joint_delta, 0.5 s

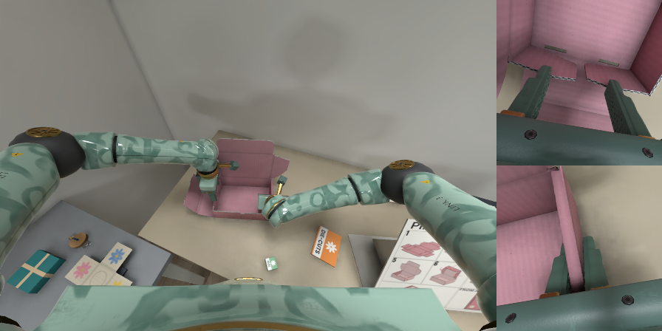R joints 68 21 -118 102 41 -88 141, 434 -90 26, 62 -4 -79, -7 -100 -1, 11. L joints 81 28 -109 94 97 -78 1, 436 129 77, 0 -1 -100, -100 2 0, 60. Torso joints 403. Base. Head 0 52. Camera 116 0 634, 62 0 -78, 1 -100 0

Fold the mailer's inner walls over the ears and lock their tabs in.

R491498502496485487509498 L501500500501498500501501 B500500500
